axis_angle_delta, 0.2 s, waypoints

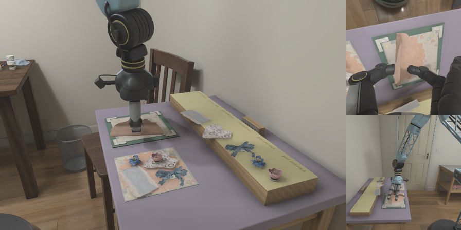R 672 38 42, -1 19 -98, -1 98 19, 22, tips 0 -26 158, 30 123 158, 0 20 160, -30 124 157. Base. Camera 708 -638 373, 10 90 -42, 99 -10 1

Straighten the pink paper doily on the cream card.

position: 0.0 0.0 0.0; gripper: 2.2; thumb: 0.0 0.1 -0.1; index: 0.0 0.2 -0.1; middle: 0.0 0.0 0.0; ring: 0.0 -0.1 0.0
base: 0.0 0.0 0.0
